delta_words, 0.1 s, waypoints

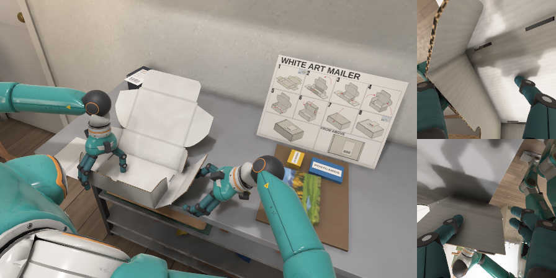R -5 622 481, -68 68 27, -15 23 -96, 84, tips 0 -51 145, 12 50 147, -12 50 147. L -278 673 570, -3 98 -22, 72 17 67, 103, tips 0 60 146, 12 -60 146, -12 -60 147. Base. Camera 1503, 3 67 75, 100 -5 0

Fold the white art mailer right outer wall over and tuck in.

R left 22 up 14 away 37 tipaway 3 ccw 2 open 1t500499500i500500500m500500500 L left 3 down 9 near 5 tipnear 3 tipleft 2 close 2t500498501i500500500m500501500 B500499500
